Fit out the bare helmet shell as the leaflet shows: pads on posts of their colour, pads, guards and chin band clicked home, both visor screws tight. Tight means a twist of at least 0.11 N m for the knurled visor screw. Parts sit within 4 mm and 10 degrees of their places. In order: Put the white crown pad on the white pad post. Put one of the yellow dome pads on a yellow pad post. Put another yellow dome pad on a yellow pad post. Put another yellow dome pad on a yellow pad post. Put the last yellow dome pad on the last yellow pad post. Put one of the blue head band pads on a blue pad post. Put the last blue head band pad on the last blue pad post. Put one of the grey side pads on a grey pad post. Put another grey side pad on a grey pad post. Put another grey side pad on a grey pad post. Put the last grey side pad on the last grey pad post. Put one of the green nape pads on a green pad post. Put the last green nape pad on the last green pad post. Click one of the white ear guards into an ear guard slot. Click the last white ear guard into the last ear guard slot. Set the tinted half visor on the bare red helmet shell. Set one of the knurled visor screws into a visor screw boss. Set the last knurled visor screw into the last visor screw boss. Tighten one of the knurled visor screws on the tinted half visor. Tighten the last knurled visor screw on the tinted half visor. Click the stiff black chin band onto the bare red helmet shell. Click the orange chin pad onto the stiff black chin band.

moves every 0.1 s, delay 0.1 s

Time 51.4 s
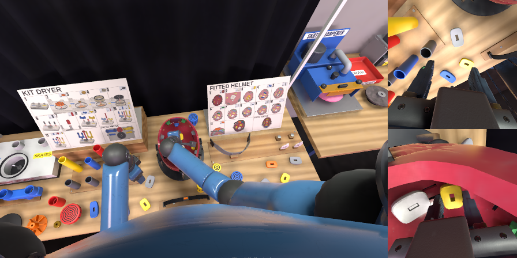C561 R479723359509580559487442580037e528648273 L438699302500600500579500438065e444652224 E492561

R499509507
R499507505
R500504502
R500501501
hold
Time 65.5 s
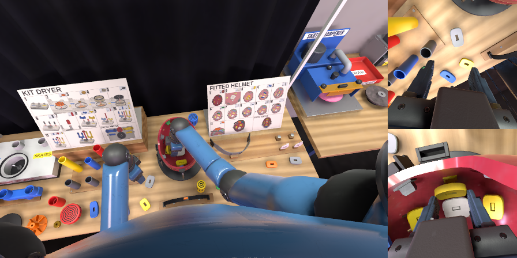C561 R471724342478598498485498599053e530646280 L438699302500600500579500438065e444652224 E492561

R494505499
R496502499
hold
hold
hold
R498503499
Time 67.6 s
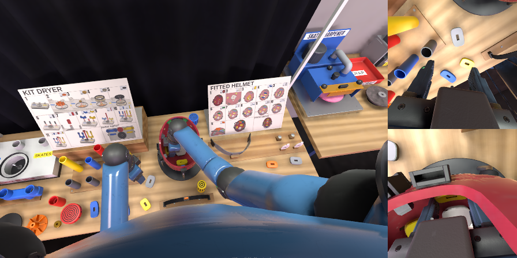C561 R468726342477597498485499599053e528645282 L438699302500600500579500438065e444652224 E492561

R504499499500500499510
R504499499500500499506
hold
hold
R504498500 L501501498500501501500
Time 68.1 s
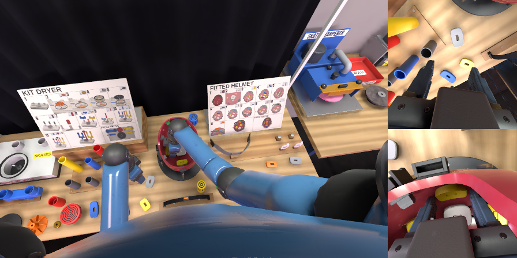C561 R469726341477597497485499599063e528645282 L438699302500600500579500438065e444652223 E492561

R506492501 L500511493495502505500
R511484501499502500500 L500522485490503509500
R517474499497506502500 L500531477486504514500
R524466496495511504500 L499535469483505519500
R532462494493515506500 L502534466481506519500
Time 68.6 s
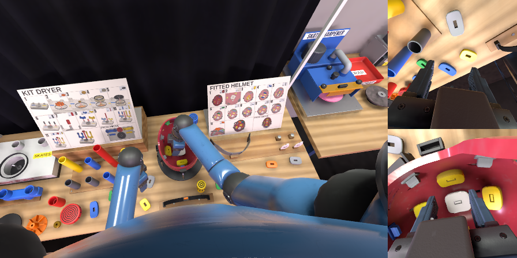C561 R476717341475597496491502600059e533647278 L438710294482597483575502434065e443652224 E492561

R540463493492517506500 L504530466481507517500
R546466492492518505500 L503525471484507514500
R548470492493519504500 L502521477487507511500
R550475494494520504500 L501518485491505507500
R553480495495521503500 L500515492495503504500
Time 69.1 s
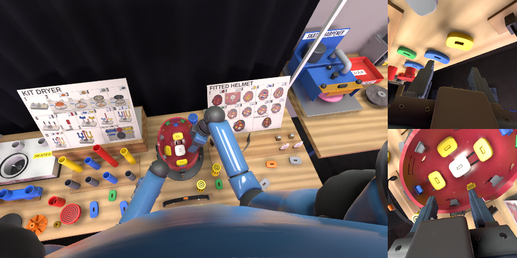C561 R499698337464593495524515596059e544652266 L439725279453579461565501424065e440652230 E492561

R556486497496522503500 L500509496
R557492500497522503500
R557498504499522503500
R558504507500523502500
R558509509501522502500
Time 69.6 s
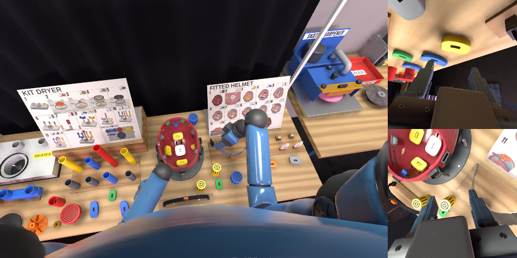C561 R530693338458590507559522577059e550653256 L439728277451577459564500423065e441653232 E492561

R557513511503521502500
R557516512504520502500
R557518511505519501500
R558519509506518500500 L500500500
R558520508506517499500
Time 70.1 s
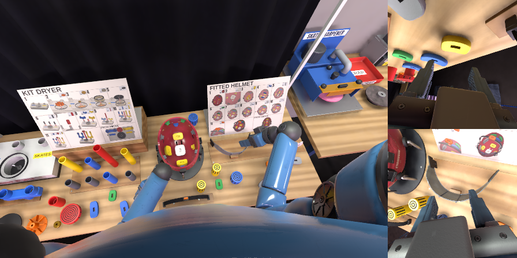C561 R561701343460587528583521552059e550653254 L439728277451577459564500423065e441653232 E492561

R558520506507516498500
R558521503507515498500
R557522500507515498500
R558521498507515497500
R558521494506515495500
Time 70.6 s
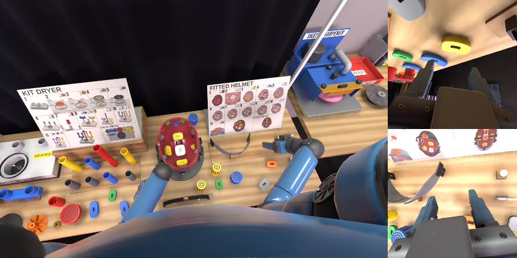C561 R592712345473583549595514528059e554653257 L439728277451577459564500423065e441653232 E492561

R557521491506515495500
R554520489506514495500
R550519487505513494500
R542517487503511495500
R534515488502509496500
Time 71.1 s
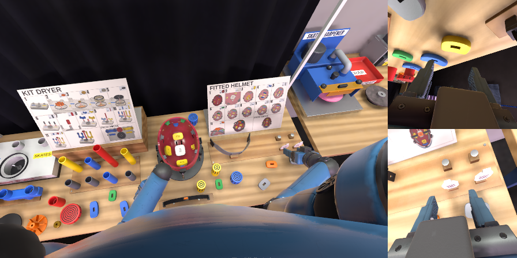C561 R621723339494578562600504504059e561652260 L439728277451577459564500423065e441653232 E492561

R525513491502507496500
R517511493501505497500
R508506496
R502502499
hold
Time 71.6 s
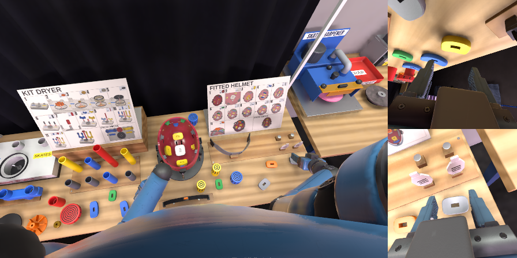C561 R631728335503577564600500495059e565651261 L439728277451577459564500423065e441653232 E492561

R500500500
L500502500
L501511500500501500500
L501519500
L501520500500501500500
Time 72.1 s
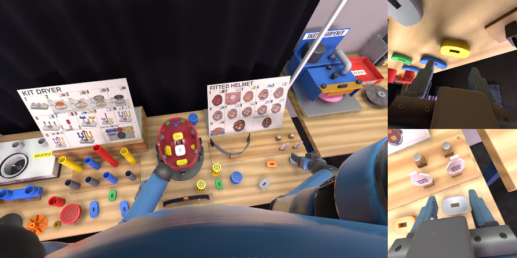C561 R631728335503577564600500495059e565651262 L439732277450577460563500422065e441653233 E492561

L501516501
L500508500
hold
L500500500
hold
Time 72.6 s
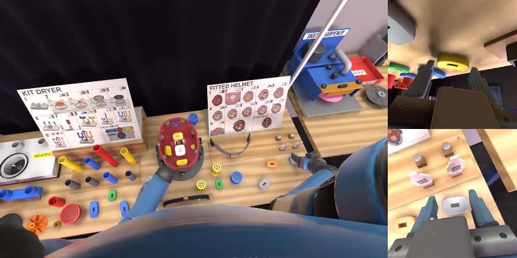C561 R631728335503577564600500495059e565651261 L439737277450577460563500422065e442653236 E492561

L500500500500500500460
L500500500500500500460
L500500500500500500460
L500500500500500500460
L500500500500500500490
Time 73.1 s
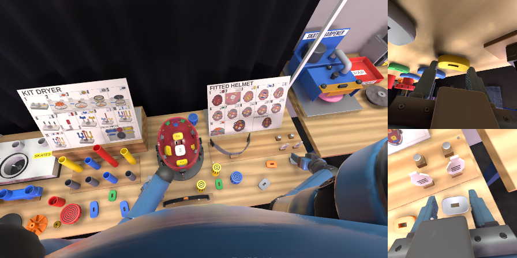C561 R631728335503577564600500495059e565651261 L439737277450577460563500422053e442653236 E492561

L500500500500500500490
L500498500500500500490
L501490502501500500500
L503481507503501499500
L510475518507501497500
L517472530511502495500
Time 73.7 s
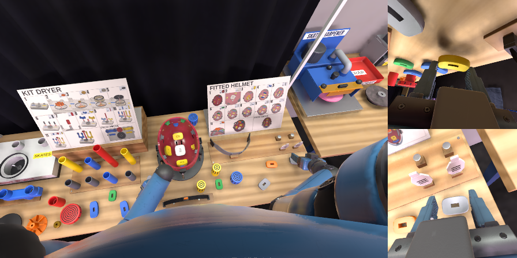C561 R631728335503577564600500495059e565651261 L440732280451579463562502422053e442653234 E492561

L522468539514502493500
L524464542516503491500
L524462541516503490500
L525460540516503489500
L525460541514505488500
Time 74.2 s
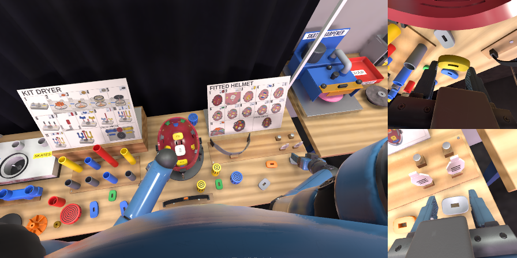C561 R631728335503577564600500495059e565651261 L453712301464593490560515421053e441653234 E492561

L525462541512508486500
L528474545509512484500
L531489549506517483500
L531509548502519483500
L531526543499520484500
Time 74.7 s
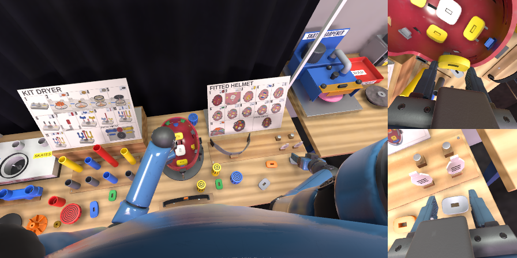C561 R631728335503577564600500495059e565651262 L469699326493599511545513412053e445653244 E492561

L531534536498518486500
L529536528499514488500
L525534520500510490500
L521530514500507492500
L515524508500504495500
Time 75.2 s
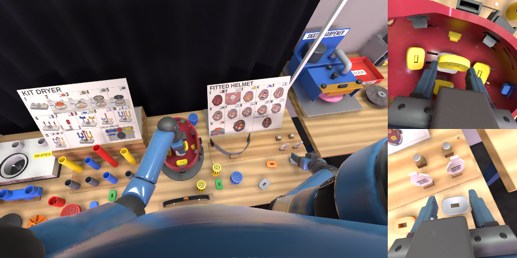C561 R631728335503577564600500495059e565651261 L484717343518598507521503402053e450649262 E492561

L509519504501502498500
L504511501501501499500
hold
hold
hold
hold
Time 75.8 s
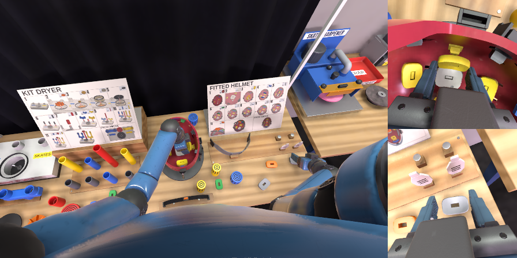C561 R631728335503577564600500495059e565651261 L488723345522597507518503402053e452648266 E492561

L505504500499501500500
L509507501
L510507502
L508506501
L505503500
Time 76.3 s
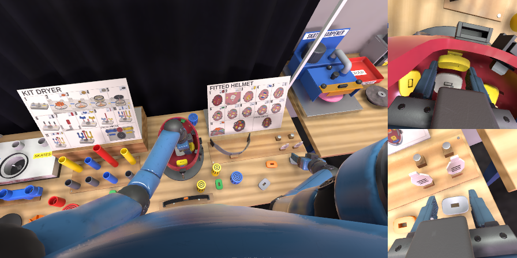C561 R631728335503577564600500495059e565651261 L491726345522597506517502402053e453646269 E492561

hold
hold
L503503500
L505506500499500500500
L507509501
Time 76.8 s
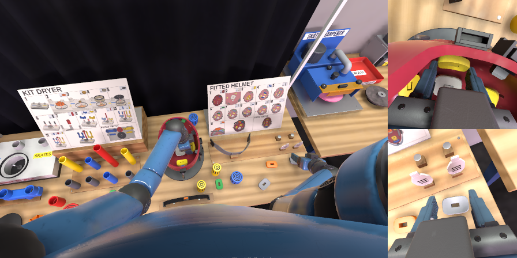C561 R631728335503577564600500495059e566651262 L493726346522597506517502401053e455646270 E492561

L509512501500500500500
L510514501
L511516501499500501500
L510514500
L508511500
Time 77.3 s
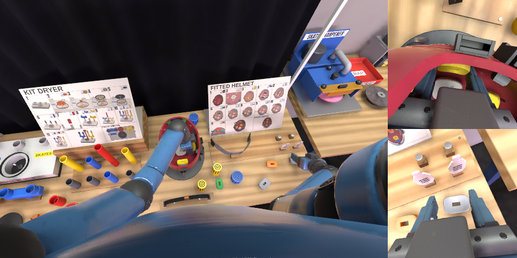C561 R632728336503577564600500495059e567651263 L495728347521598506517502401054e457645273 E492561

L504506499
L501502498
L498498498
L496495498
L496494498
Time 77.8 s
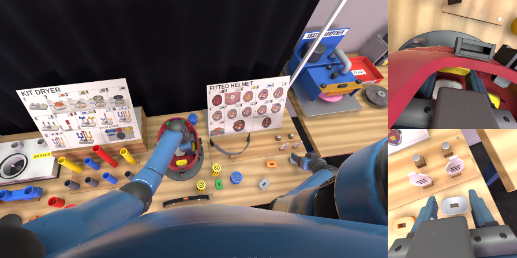C561 R631728335503577564600500495059e565651261 L493728345521598505517502401053e455645270 E492561

hold
hold
hold
L497499499499500501510
L497499498500500501506
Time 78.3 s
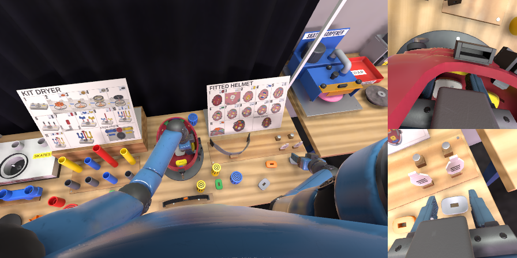C561 R631728335503577564600500495059e565651261 L493727345522597505517502401053e454646270 E492561

hold
hold
hold
L499500500
L499499500
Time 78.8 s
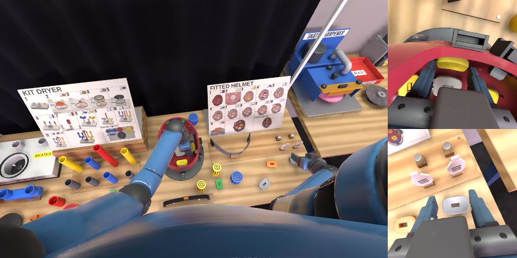C561 R631728335503577564600500495059e566651262 L493726345521598506517502401059e455646270 E492561

L495492500500499500500
L489483498500498499500
L484471494500493498500
L480463489501487497500
L473462482501484497500
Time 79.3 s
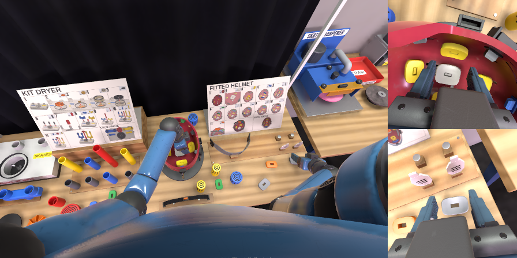C561 R631728335503577564600500495059e565651261 L487716343522597508525502403059e451648264 E492561

L465465474501484499500
L459471469501485502500
L456479466501486505500
L452487465501487509500
L450494465500489511500
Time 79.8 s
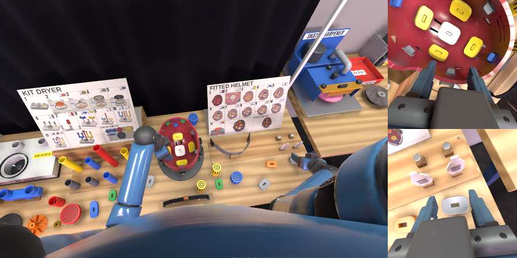C561 R631728335503577564600500495059e565651262 L466701328516597517551506414059e444653242 E492561

L448499465498491513500
L447504465497492515500
L446508464496494517500
L446510465494496519500
L446512465493498520500
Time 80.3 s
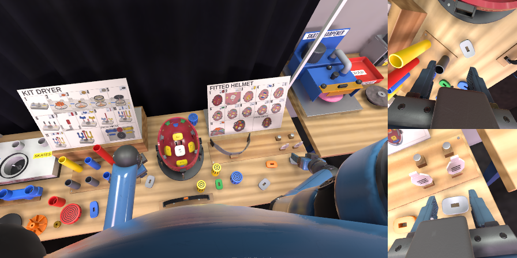C561 R631728335503577564600500495059e565651262 L437702309487598513560518422059e442652223 E492561

L446515465491499520500
L447516465489500521500
L447516465487502521500
L448518464484504521500
L449519465482506521500
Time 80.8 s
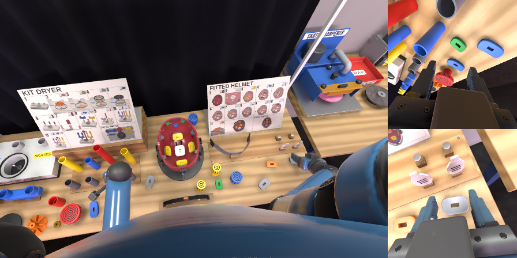C561 R631728335503577564600500495059e565651262 L407710290452588494551523417059e445650214 E492561

L452520468481508520500
L457521472481509518500
L464521478482509514500
L472520485485508510500
L481519492489506507500
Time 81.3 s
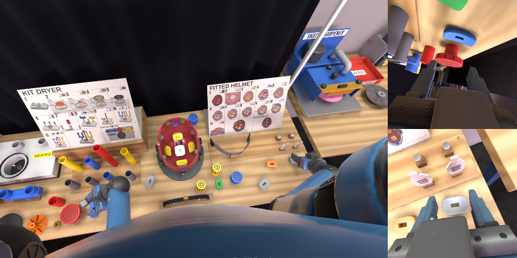C561 R631728335503577564600500495059e565651262 L384721274426563478533506406059e449650217 E492561

L489516497493504504500
L495510498
hold
hold
hold
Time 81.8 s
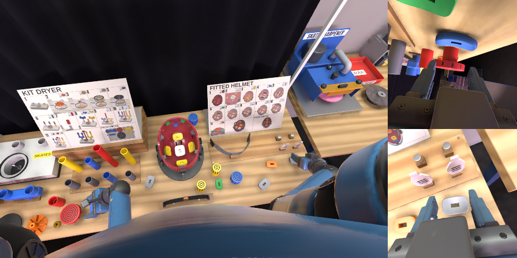C561 R631728335503577564600500495059e565651261 L380727273422558476529500404059e448651222 E492561

L500500500500500500525
hold
hold
hold
hold
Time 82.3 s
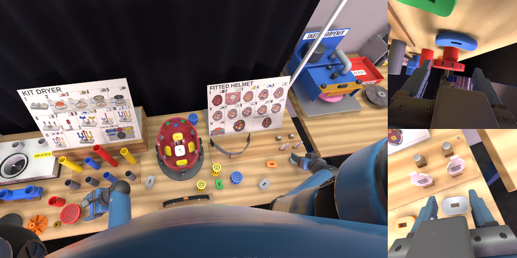C561 R631728335503577564600500495059e565651261 L380727273422558476529500404084e448651222 E492561

hold
L500506500
L501516500
L501521500
L500519501
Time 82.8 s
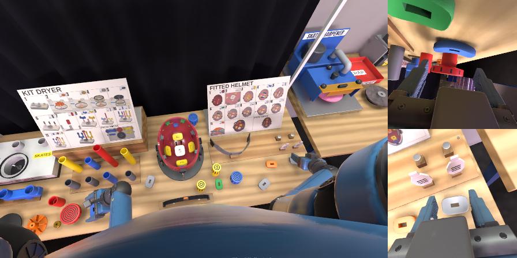C561 R631728335503577564600500495059e565651262 L380731273422557476529500404084e447652224 E492561

L500512500500500500500
L500505500
hold
hold
L500499500500500500460
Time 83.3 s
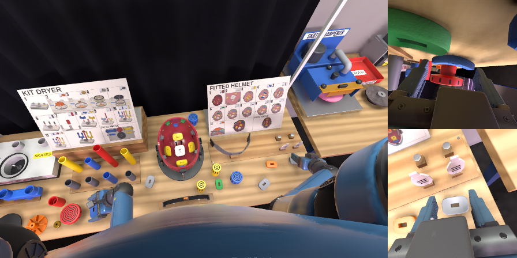C561 R631728335503577564600500495059e565651262 L380736273422557476529500404084e446652228 E492561

L500499500500500500460
L500500500500500500460
hold
L500500500500500500460
L500500500500500500490
L500498500500500500490
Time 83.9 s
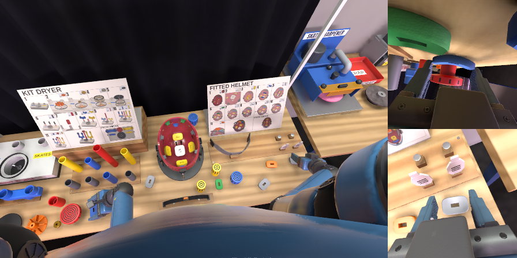C561 R631728335503577564600500495059e565651262 L380736273422557476529500404071e446652228 E492561

L502490499502500500490
L507480500505499499500
L519473503513496497500
L531469506521494496500
L540467513526493493500
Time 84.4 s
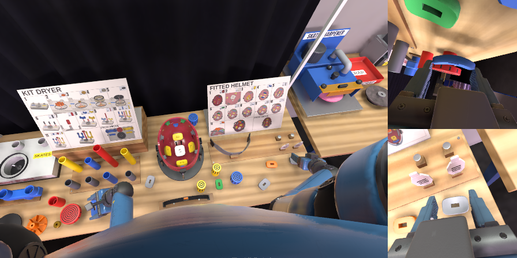C561 R631728335503577564600500495059e566651261 L387726274424563482533513406071e448651219 E492561

L544466520529492489500
L546467526528492486500
L547469529526492485500
L549471531524493483500
L551474533523493482500
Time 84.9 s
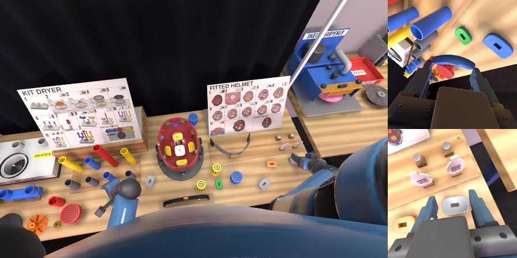C561 R631728335503577564600500495059e565651262 L412708286442581509553546429071e442646203 E492561

L552477533520492481500
L554480535518492480500
L554484536516492480500
L554488538515491480500
L553493541514489480500
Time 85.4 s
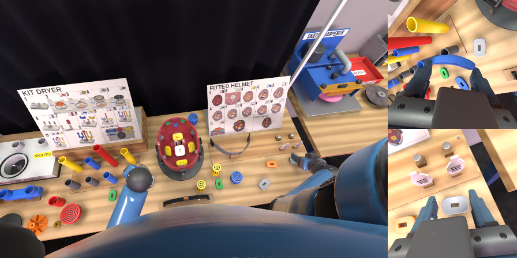C561 R631728335503577564600500495059e565651262 L441697305470589533578543455071e434647208 E492561

L551498543512488481500
L548503545510487482500
L544508548509486483500
L538512551508485485500
L533516552507484487500
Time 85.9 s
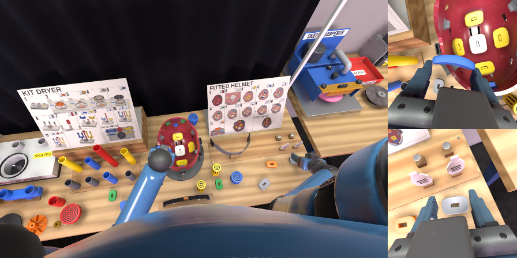C561 R631728335503577564600500495059e565651262 L466698329489588546597520484071e438652227 E492561

L526520552507484489500
L518522549506485490500
L510522542505487492500
L504520534504490495500
L500518525502493497500
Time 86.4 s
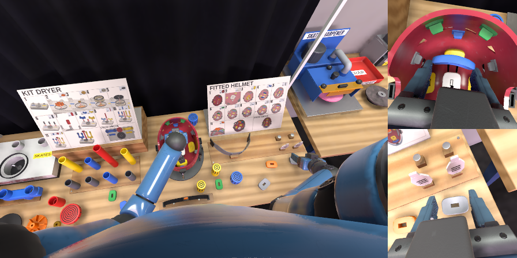C561 R631728335503577564600500495059e565651261 L477709354491585553599503512071e448652249 E492561

L499515516501495498500
L499509507
hold
L499500500
hold
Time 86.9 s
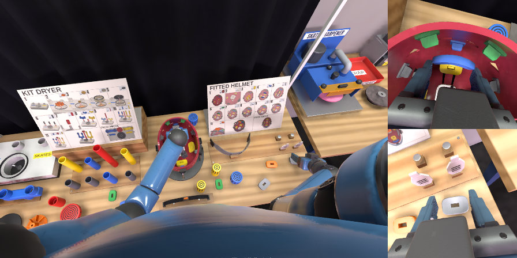C561 R631728335503577564600500495059e565651261 L477714360490584553598500518071e451650257 E492561

hold
hold
L500500506
L500500511
L499500512500501499500
L499501509
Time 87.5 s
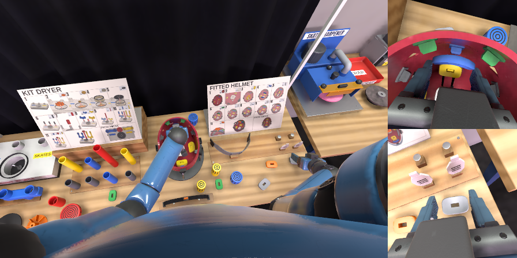C561 R631728335503577564600500495059e565651262 L477714363490584553598500518071e452650259 E492561

L499500505
hold
hold
hold
L500500499500500500510
L500500500500500500506
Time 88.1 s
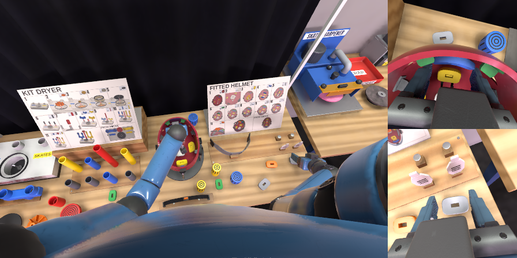C561 R631728335503577564600500495059e565651262 L476715365491584553598499517071e452649261 E492561

hold
hold
hold
hold
L501499497
L502499492
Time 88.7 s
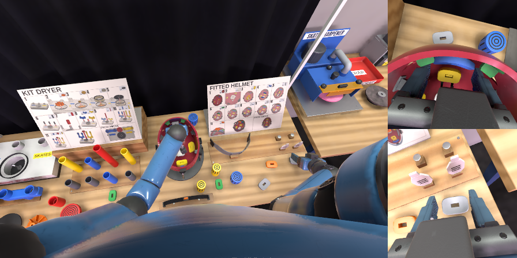C561 R631728335503577564600500495059e565651261 L476715365491584553598499517077e452649261 E492561

L501500491
hold
L500500499
hold
hold
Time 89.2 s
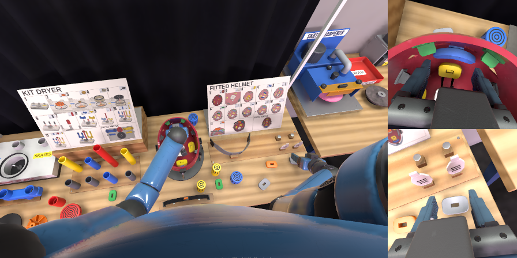C561 R631728335503577564600500495059e565651262 L477715363491584553598499517077e452650259 E492561

L500500500500500500460
L500499500500500500460
L500499500500500500460
hold
L500500500500500500460
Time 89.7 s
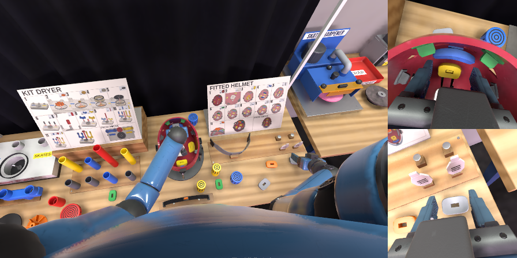C561 R631728335503577564600500495059e565651262 L477714363491584553598499517063e452650259 E492561

L500500500500500500464
hold
hold
hold
hold
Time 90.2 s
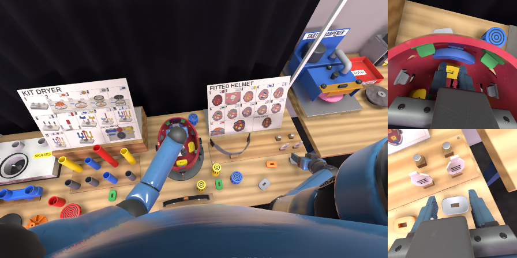C561 R631728335503577564600500495059e565651261 L477715363491584553598499517020e452650259 E492561

L499500501
L499500504
L499500507499500500500
L499501507
L499502507
